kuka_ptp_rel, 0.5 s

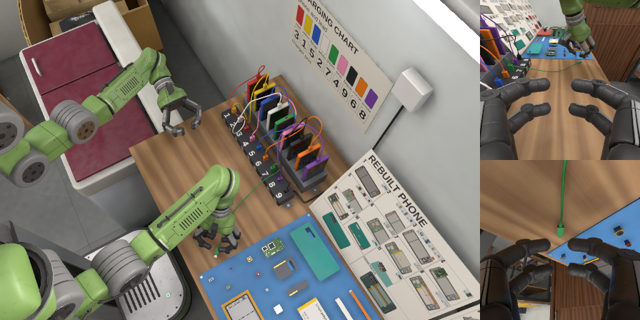R joints -13 -23 93 25 53 -158 121, 406 -184 56, -31 -32 -89, 72 -69 0, 20, tips 18 -18 131, 18 17 130, -18 17 130, -18 -17 130. L joints 25 -6 71 21 130 -146 48, 496 147 141, 2 -96 -27, -100 -2 0, 24, tips 18 20 130, 18 -20 130, -18 -19 131, -18 20 131. Torso joints 735. Base. Camera 366 -433 1172, 19 37 -91, 87 -49 -2

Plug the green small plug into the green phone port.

R: PTP_REL {A1 7.83, A2 -15.57, A3 -2.74, A4 21.67, A5 -4.19, A6 13.70, A7 -8.03}
R: GRIP(20.2)
R: SET_index({index_x 0.0, index_y 1.1, index_z 0.2})
R: SET_middle({middle_x 0.0, middle_y 1.1, middle_z 0.2})
R: SET_ring({ring_x 0.0, ring_y -1.0, ring_z 0.2})
L: PTP_REL {A1 0.00, A2 0.19, A3 -0.17, A4 -0.08, A5 -0.03, A6 0.02, A7 -0.05}
L: GRIP(24.1)
